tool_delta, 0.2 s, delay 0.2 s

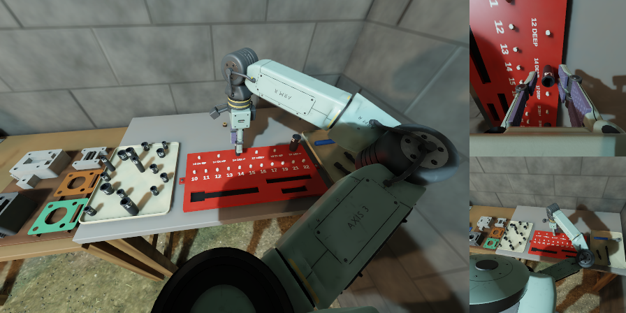R 13 389 429, 0 100 0, -13 0 99, 38. Base. Camera 461, 0 73 69, 100 0 0

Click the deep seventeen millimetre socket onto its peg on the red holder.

R530484453500500500500 B500500500
